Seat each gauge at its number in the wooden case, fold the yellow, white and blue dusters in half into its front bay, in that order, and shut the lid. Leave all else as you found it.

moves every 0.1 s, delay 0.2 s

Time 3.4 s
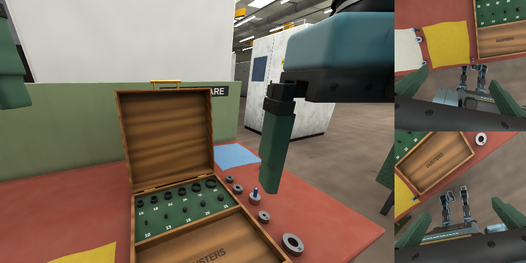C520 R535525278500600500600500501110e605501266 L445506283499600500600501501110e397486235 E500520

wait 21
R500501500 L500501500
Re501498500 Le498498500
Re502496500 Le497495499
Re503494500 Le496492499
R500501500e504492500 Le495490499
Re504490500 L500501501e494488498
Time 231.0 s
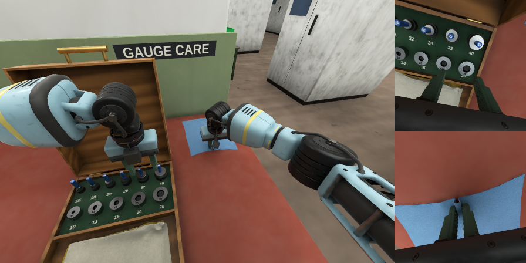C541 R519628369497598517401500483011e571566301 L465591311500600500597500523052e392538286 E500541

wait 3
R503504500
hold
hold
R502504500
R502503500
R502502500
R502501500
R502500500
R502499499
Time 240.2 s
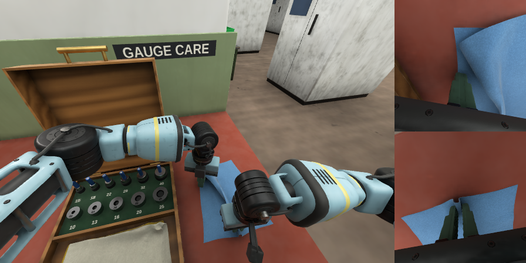C541 R533626284501600499401501485010e610575285 L506627319497598483598500482000e436559301 E500541

L489501490500491500500
R500500500 L489501490499492500500
L491501490499492500500
L492501490500492501500
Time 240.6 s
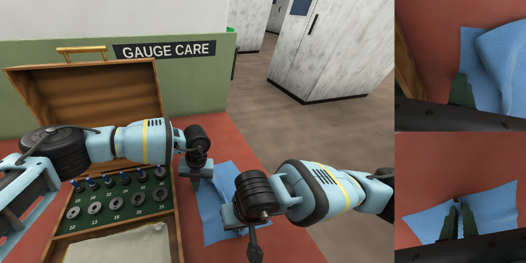C541 R533626284501600499401501485010e610575285 L502627315499599483600500494000e431559301 E500541

L493501492500493501500
L495501494499495500500
L497501497
hold
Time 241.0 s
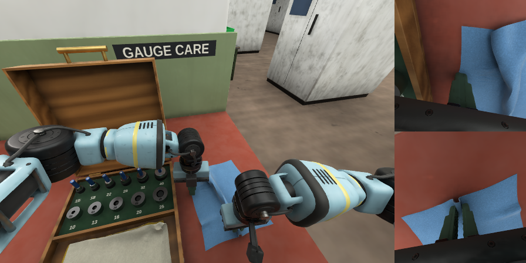C541 R533626284501600499401501485010e610575285 L499627311501599483600500505000e425559300 E500541

hold
hold
L499501499
L497501497
L495502495
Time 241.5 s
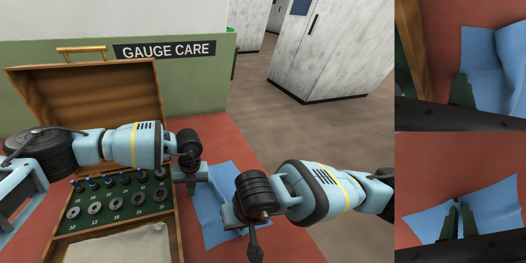C541 R533626284501600499401501485010e610575285 L498627311501598482600500506000e424559299 E500541

L494502493
L493501492
L493501492
L495501494
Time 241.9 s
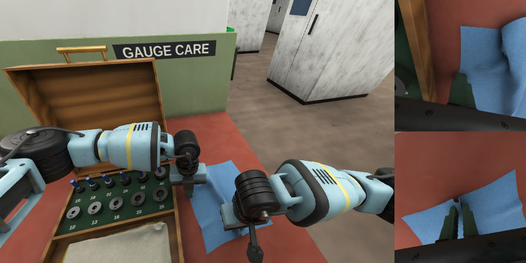C541 R533626284501600499401501485010e610575285 L496627309501598483600500506000e423559299 E500541

L497501496
hold
hold
hold
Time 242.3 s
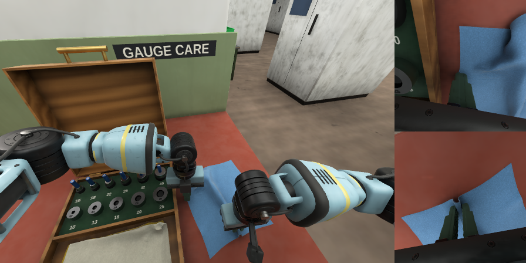C541 R533626284501600499401501485010e610575285 L495627307501598483600500506000e420559298 E500541

L500495502
L500488505500500501510
L503481512501499501500
L505479518502497500521
L507480523503496500500
L508483526504496501518
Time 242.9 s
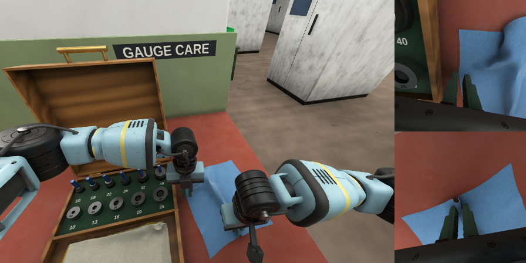C541 R533626284501600499401501485010e610575285 L495621311501599483600501507016e421555299 E500541

L511487526504495501500
L514490526504494500506
L517496525504493500500
L520502523503492501504
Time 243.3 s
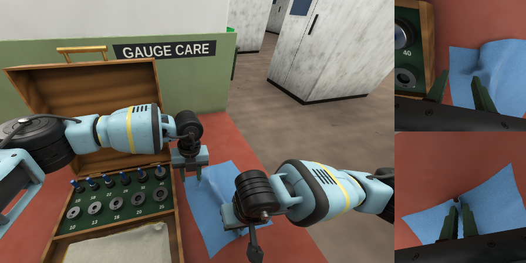C541 R533626284501600499401501485010e610575285 L499615322501599489599501514047e428552301 E500541

L521504520503492501500
L519504518503493500500
L514503513502495500500
L509503508501497500500
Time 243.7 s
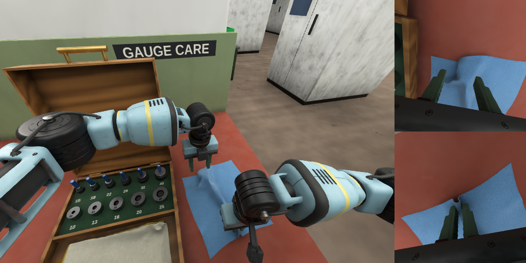C541 R533626284501600499401501485010e610575285 L508615331501600493597501526050e439552302 E500541

L505501504501498500500
L502500502
hold
hold
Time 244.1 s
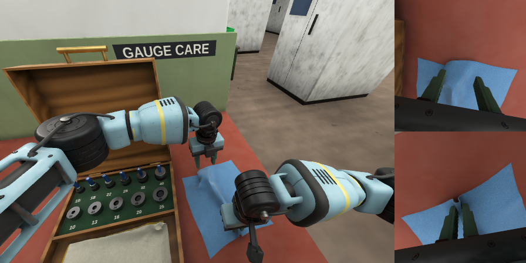C541 R533626284501600499401501485010e610575285 L512616334501600495595501530050e443553302 E500541

hold
L501504500501499500500
L502509500501498501496
L503514500502497501500
L504516501503497501500
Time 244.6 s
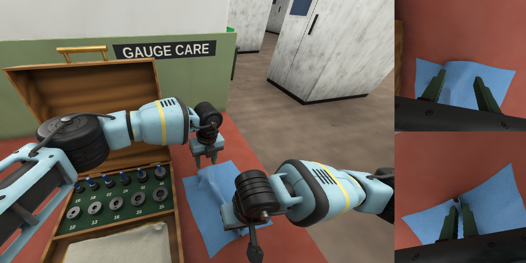C541 R533626284501600499401501485010e610575285 L512618335501600496595501531050e443553302 E500541

L503517501502498501500
L502516500501498500500
L501512500501499500500
L501507501
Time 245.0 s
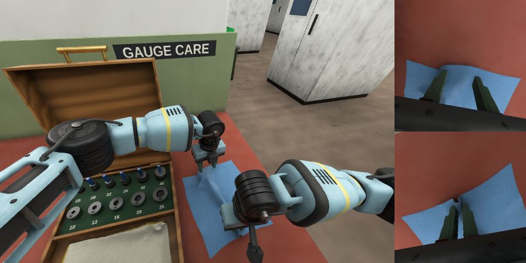C541 R533626284501600499401501485010e610575285 L513625335500600499594501535046e445557301 E500541

L501504500501500500500
hold
hold
hold
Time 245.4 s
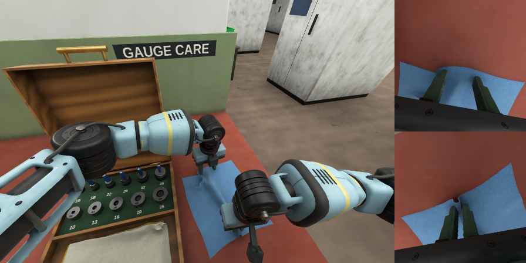C541 R533626284501600499401501485010e610575285 L514627335500600500594500535046e446558301 E500541

L499501500
L500504500
L500506500
L500506500
L500507500500500500497
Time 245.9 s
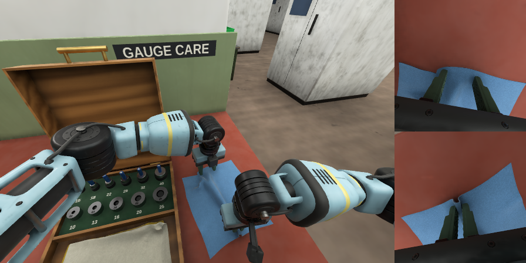C541 R533626285501600499401501485010e610575285 L514628335500600500594500535047e446558301 E500541

L500506500500500500509
L500504500
hold
hold
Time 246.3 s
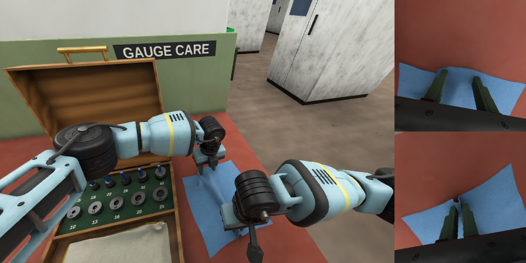C541 R533626285501600499401501485010e610575285 L514628335499600500594501535045e446558301 E500541

hold
L500504500500500500500
hold
L500504500499500501500
L500504500499500502500
hold
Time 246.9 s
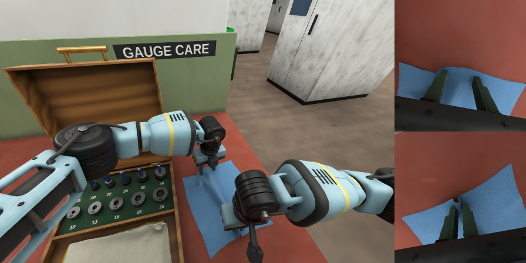C541 R533626285501600499401501485010e610575285 L514628335498600500594502535045e447558301 E500541

hold
hold
L500504500
hold
hold
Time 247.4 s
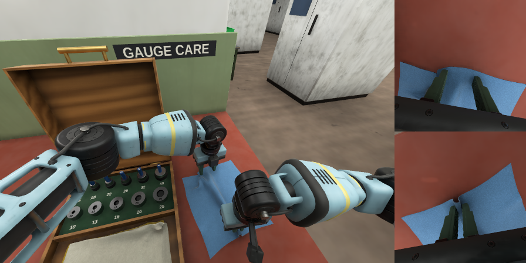C541 R533626285501600499401501485010e610575285 L514628335497600499593503535045e448558301 E500541

L500504500499500501495
hold
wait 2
L499503500500500501495
L499504500
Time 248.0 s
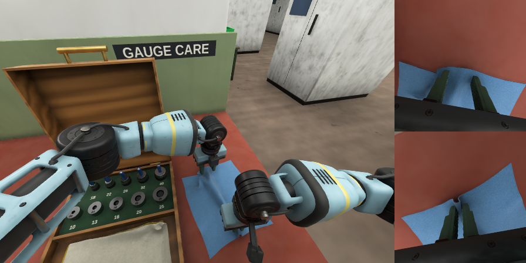C541 R533626285501600499401501485010e610575285 L514628335497600499593503535040e448558301 E500541

hold
hold
L498504499499500501495
hold
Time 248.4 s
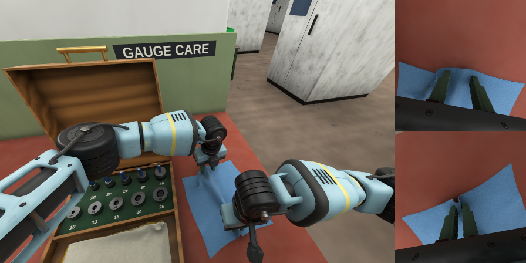C541 R533626285501600499401501485010e610575285 L514628335497600499594503535035e448558301 E500541

L498504499499500501497
hold
L498505499499500501497
hold
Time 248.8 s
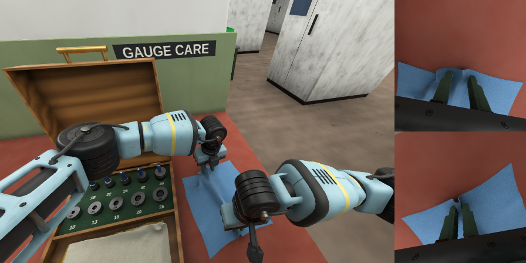C541 R533626285501600499401501485010e610575285 L514628335497600499594503535028e448558301 E500541

L497504499499500501497
hold
L497504499499500502497
hold
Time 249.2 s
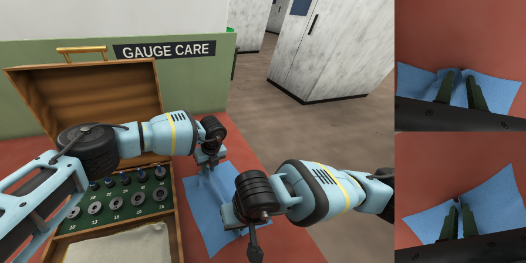C541 R533626285501600499401501485010e610575285 L514628335498600499594502535024e448558301 E500541

L497504499500499501497
hold
L497504499499500502496
hold
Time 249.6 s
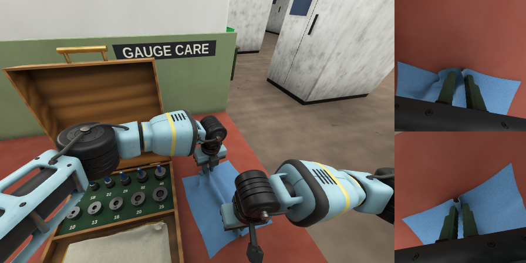C541 R533626285501600499401501485010e610575285 L514628335498600500593502536019e447558301 E500541

L498505499499500501500
hold
L497504499499500501495
hold
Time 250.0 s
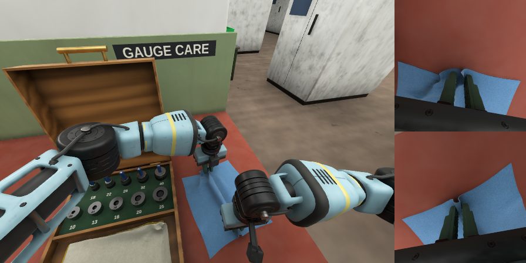C541 R533626285501600499401501485010e610575285 L514628335497600499593503535016e448558301 E500541

hold
hold
L498505499499500501496
hold
hold
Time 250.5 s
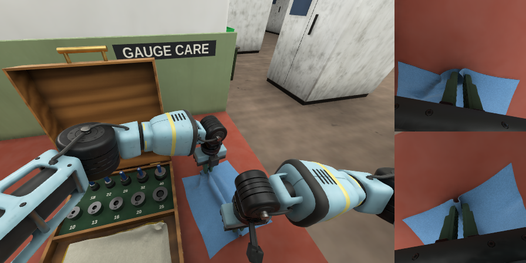C541 R533626285501600499401501485010e610575285 L514628335497600499594503535009e448558301 E500541

L498504499
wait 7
L498505499
hold
L498504499
hold
hold
hold
hold
hold
hold
L498505499
hold
L498504499
hold
hold
hold
hold
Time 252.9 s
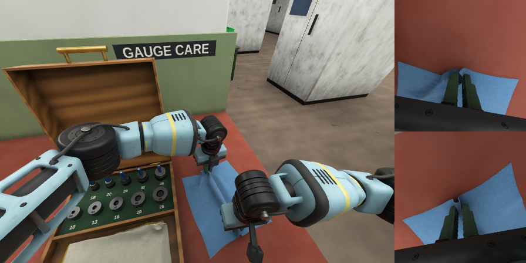C541 R533626285501600499401501485010e610575285 L514628335497600499594503535009e448558301 E500541

hold
hold
L498505499
hold
L498504499
hold
hold
hold
hold
hold
hold
L498505499
hold
L498504499
hold
hold
hold
hold
hold
hold
L498505499
hold
L498504499
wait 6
L498505499
hold
hold
hold
L498504499
L498503499
L498502499
L498501499
L498499499
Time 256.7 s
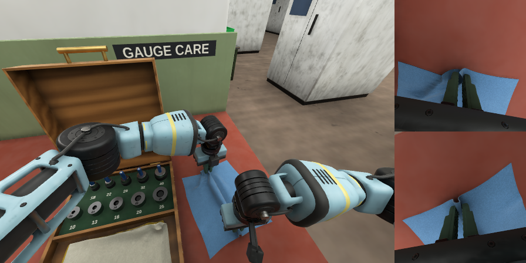C541 R533626284501600499401501485010e610575285 L514628335497600499594503535009e448558301 E500541

R500499500 L498498500
R500495500500499500500 L500496500500500500500
R500490500500498500500 L501492500
R500484500500497500500e499488505 L501484500501501499500
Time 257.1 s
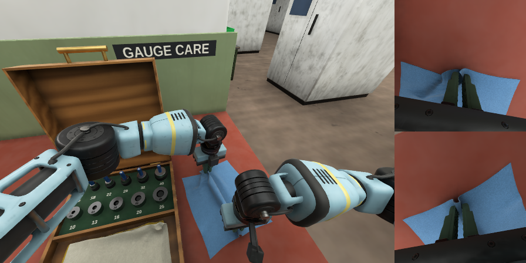C541 R533625284501600499401501484010e610575285 L514627335497600499593504535008e448558301 E500541

R499481500500496500500 L501478501501501498500
R499487500 L500484501
L500495500
hold
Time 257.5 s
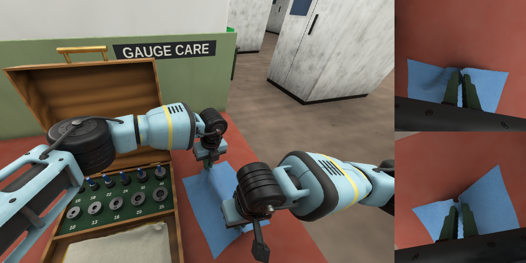C541 R533619285501600500402501480010e610570287 L514619335498600500594501534008e446554302 E500541

hold
hold
R500489500500498500500 L500486500500501499500
R500478500500496500500 L501472501500501498500
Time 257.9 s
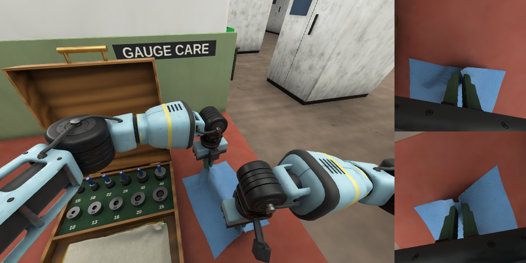C541 R533619285501600500402501480010e609570287 L514619335498600500594502534008e446554302 E500541

R499472500500495500500 L501467501
R499472500500495500500 L501472500
R500472501500495500500e498478507 L501472500
R500472500499495500500e499469507 L500472500
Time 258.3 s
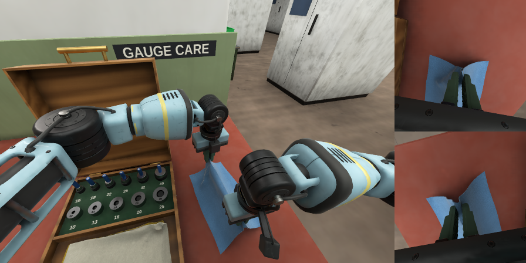C541 R533608285501600500404501473010e609565289 L514607335500600500594500534008e445548302 E500541

R499473500499494500500e500472505 L496473498500499500500
R499475500499493501500 L492474496500496501500
R499478500499491502500 L486479493499492502500
R499482500499489503500 L482482491498489503500
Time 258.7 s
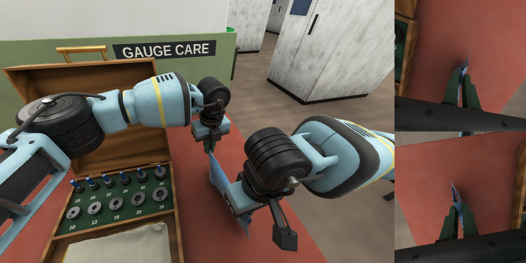C541 R533596285500600499407500464010e608554292 L513595334500600500593500536008e443541302 E500541

R499484499498488503500 L480483490498488503500
R499485499498488503500 L479483488498488503500
R498486499498487503500 L478486486497487503500
R498488499498487503500 L479488485497487503500
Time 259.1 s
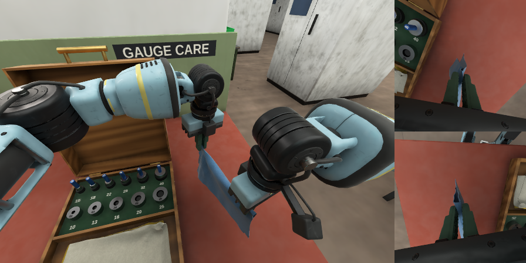C541 R532589284497600497413496450010e609551291 L505588331496600498587504550008e437537302 E500541

R499490499497486503500 L479491483497486504500
R499492500497486503500 L479492482497486504500
R499495499497486503500 L479494481497486503500
R499496499497486503500 L481496479496485503500
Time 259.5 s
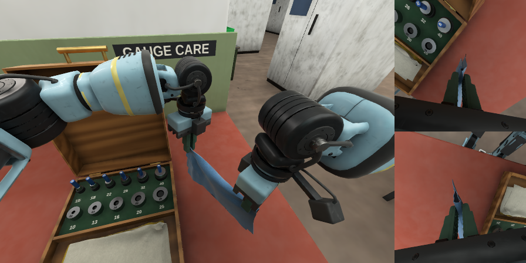C541 R532583284493599491428489432010e610550291 L495583322492599492572512568008e427534300 E500541

R499498499497486503500 L482498478496485503500
R499499499497485502500 L483499477496486503500
R499500499496485502500 L484499476496486502500e481496494
R499500499496486502500e498502501 L485499476496486502500
